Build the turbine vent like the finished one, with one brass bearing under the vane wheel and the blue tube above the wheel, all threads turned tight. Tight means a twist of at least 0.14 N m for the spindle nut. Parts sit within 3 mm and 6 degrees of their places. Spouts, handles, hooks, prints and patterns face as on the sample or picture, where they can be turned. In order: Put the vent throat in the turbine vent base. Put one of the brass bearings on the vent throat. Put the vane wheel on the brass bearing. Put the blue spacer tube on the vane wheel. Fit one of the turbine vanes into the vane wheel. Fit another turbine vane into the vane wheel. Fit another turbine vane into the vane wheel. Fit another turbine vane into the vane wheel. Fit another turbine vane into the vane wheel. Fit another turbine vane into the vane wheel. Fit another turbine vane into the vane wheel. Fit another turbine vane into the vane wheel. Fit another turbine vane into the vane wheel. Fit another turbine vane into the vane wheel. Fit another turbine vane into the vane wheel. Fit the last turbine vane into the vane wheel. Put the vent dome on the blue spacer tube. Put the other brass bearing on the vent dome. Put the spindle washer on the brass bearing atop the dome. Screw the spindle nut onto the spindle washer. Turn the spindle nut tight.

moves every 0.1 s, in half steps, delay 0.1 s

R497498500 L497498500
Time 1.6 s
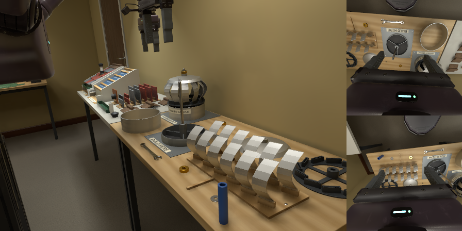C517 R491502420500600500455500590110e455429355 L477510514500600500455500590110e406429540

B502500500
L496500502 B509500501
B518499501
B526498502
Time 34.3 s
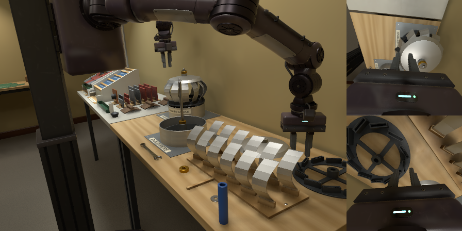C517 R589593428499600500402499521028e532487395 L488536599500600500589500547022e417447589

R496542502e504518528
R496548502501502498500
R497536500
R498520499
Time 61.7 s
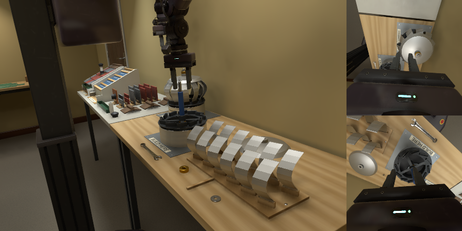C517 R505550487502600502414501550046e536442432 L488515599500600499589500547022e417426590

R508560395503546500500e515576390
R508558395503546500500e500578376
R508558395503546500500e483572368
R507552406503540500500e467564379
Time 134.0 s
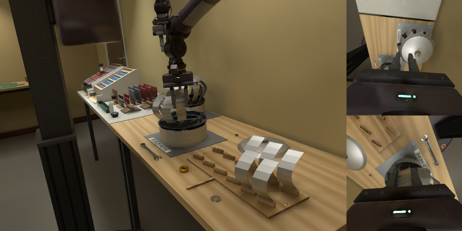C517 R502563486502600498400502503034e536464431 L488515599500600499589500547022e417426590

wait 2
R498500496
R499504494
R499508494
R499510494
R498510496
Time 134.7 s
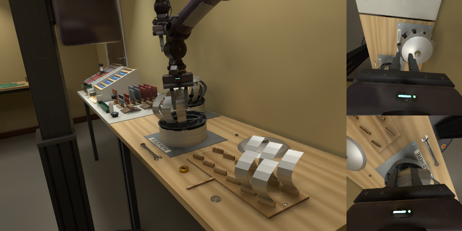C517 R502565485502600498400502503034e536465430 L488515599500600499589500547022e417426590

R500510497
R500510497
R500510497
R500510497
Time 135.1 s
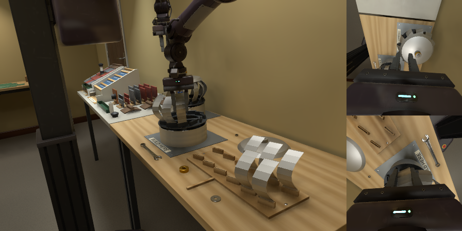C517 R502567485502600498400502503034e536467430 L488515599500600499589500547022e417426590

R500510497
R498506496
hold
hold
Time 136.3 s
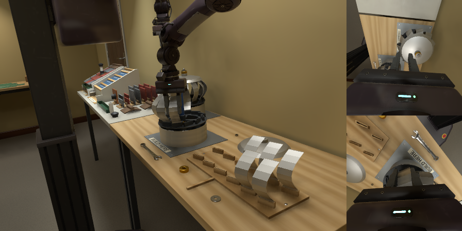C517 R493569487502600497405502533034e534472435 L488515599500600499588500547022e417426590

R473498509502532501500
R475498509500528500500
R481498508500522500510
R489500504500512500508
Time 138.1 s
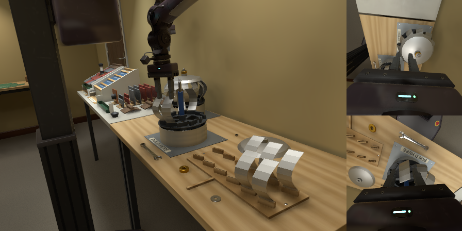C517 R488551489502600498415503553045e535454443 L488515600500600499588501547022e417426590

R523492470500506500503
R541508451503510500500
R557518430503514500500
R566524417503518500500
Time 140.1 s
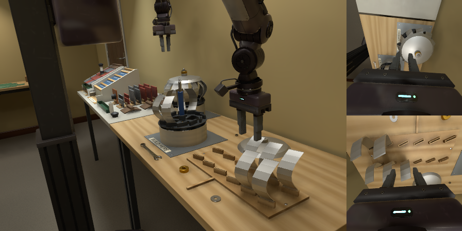C517 R549571421504600505453497588048e514457366 L488515599500600500589500547022e417426590

hold
hold
R497498500
R496498502
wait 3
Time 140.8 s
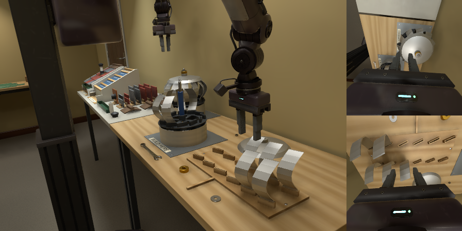C517 R549571421504600505453497588048e514457366 L488515599500600500589500547022e417426590

R499508502
R498520503498502499500
R496540502
R499556502
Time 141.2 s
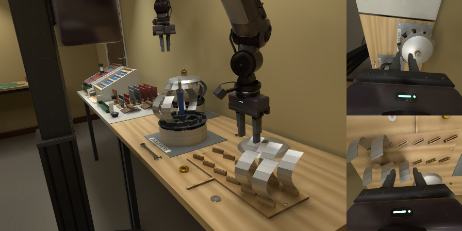C517 R549576421504600504454498589048e517458369 L488515599500600500589500547022e417426590

R500562503
R500558503500500500474
R499544502
R499526502e507520513
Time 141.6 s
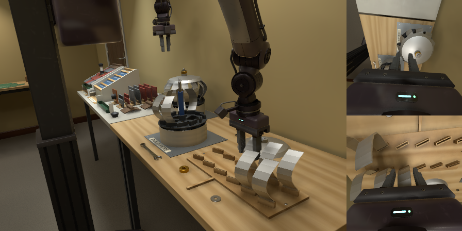C517 R549588422504600504454498589048e521463375 L489515599500600500589500547022e417426590

R500510500e499514502
Re500508503
hold
hold
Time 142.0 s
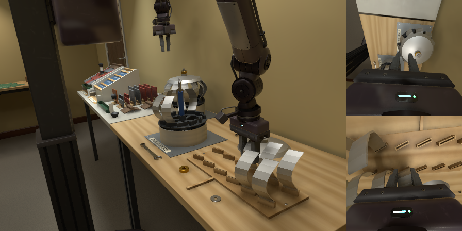C517 R549590422504600504454498589034e521465375 L488515599500600500588500547022e417426590

hold
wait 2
R496486499
R496472499
R494460501
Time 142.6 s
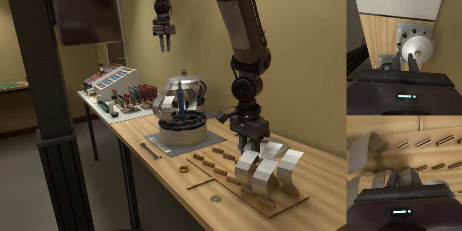C517 R549588422505600504454499589034e520464373 L489515599500600500589501547022e417426590

R491456505500496500500
R478464521500488500500
R464474540498478499500
R447474562496466499500e523496526
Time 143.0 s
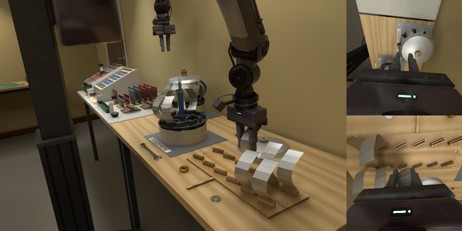C517 R546580425504600504448499585034e519461371 L488515599500600500588500547022e417426590

R434468578496458499500e534496544
R427464585496454499500
R421464588494452501500
R423462590494452501500
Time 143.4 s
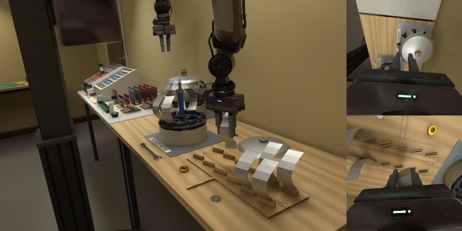C517 R531573443504600502423502564034e527461382 L489515599500600500589501547022e417426590

R421462588497452500500e545500596
R421462588497452500500
R423464587494454501500
R427466585496456502500
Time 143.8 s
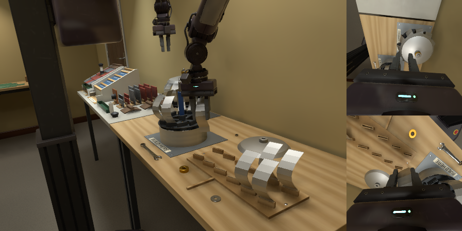C517 R514565463504600500405503532034e536461405 L488515599500600500589500547022e417426590

R432470579496458502500e515496618
R451486570497470500500e505500605
R471504564500482500500e498506582
R487514546e495510552
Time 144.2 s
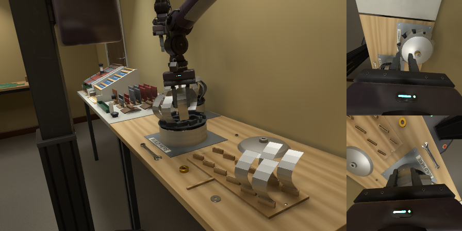C517 R502561480503600498400503506034e537462428 L488515600500600500588500547022e417426590

R499512527502498501500e495512526
R501508511
hold
hold
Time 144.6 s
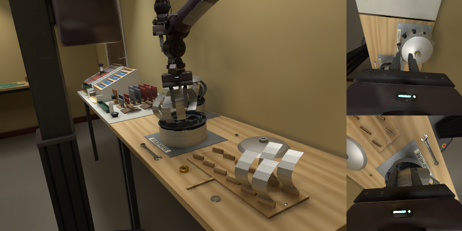C517 R501563486502600498400502503034e537464431 L488515599500600500589500547022e417426590

hold
hold
hold
hold
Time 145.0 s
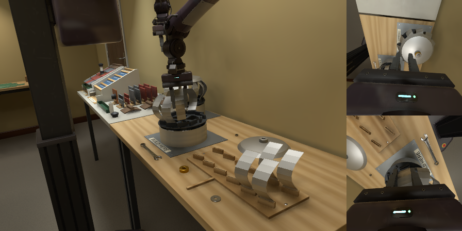C517 R501563486503600499400503503034e536464431 L488515599500600499588500547022e417426590

hold
R499498494
R499500494
R501500496
hold
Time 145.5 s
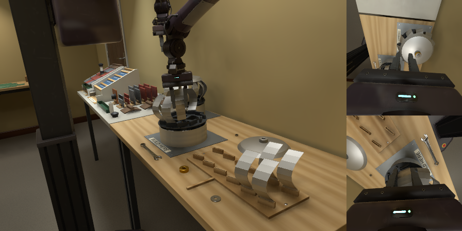C517 R501563485503600499400503503034e537464431 L488515599500600500589500547022e417426590

hold
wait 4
R498500496
R498504496
R498508496
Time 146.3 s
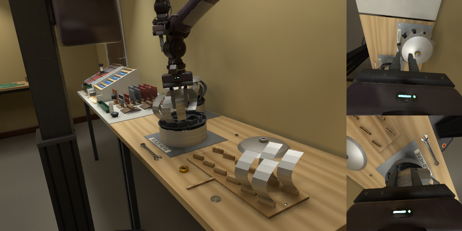C517 R502564485503600499400503503034e537464430 L488515599500600499589500547022e417426590

R498510496
R500510497
R500510497
R500508497
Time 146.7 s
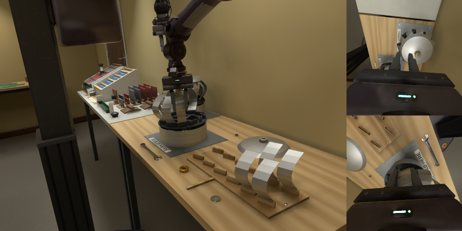C517 R502566485503600499400503503034e536465431 L488515599500600499589500547022e417426590

R500508497
R500510497
R498510496
R500508497
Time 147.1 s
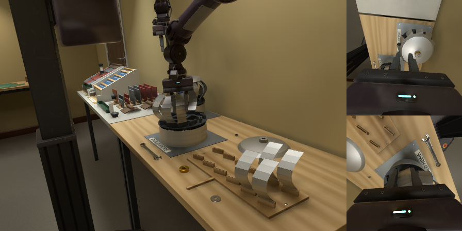C517 R501568485502600499400502503034e536467431 L488515599500600499589500547022e417426590

R500508497
R500506497
hold
hold
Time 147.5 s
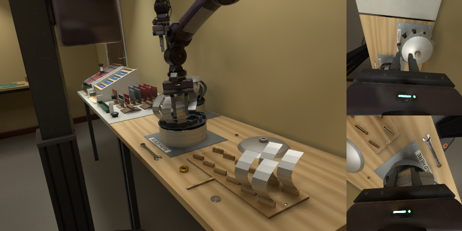C517 R502570485503600499400503503034e536467431 L488515599500600499589500547022e417426590

R490498497499508502500
R480498500499516502500
R473498502500524500500
R469498504500530500500
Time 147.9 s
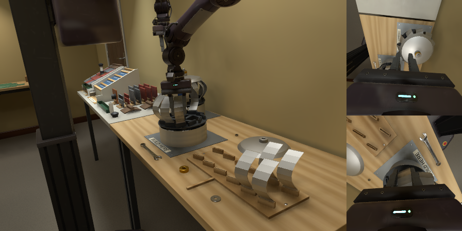C517 R498570486502600498401502515034e535469433 L488515599500600499589500547022e417426590

R469498504500532500500
R469498507500532500500e493510522
R470500510500532503500
R473500509500532503500
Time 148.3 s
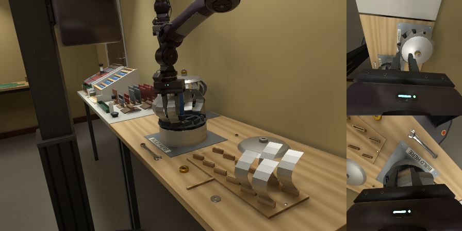C517 R492570488501600497408502539034e534472437 L488515599500600499589500547022e417426590

R477498507500528500500
R481498505501520498510
R489500501500510500508
R496500499
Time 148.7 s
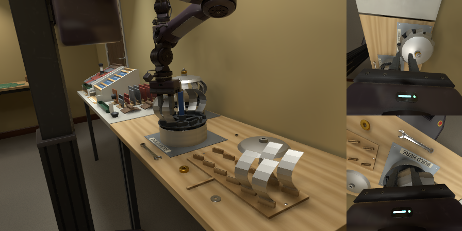C517 R488570489501600497415502553034e532475440 L488515599500600499589500547022e417426590

hold
hold
hold
hold
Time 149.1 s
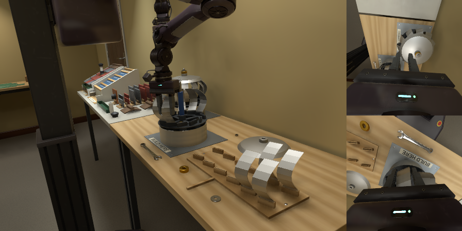C517 R488570489501600497415502553042e532475440 L488515599500600500589500547022e417426590

hold
R500486497e504478508
R500470497e507458513
R498446499501500498503e510446510
R498428496e509428512
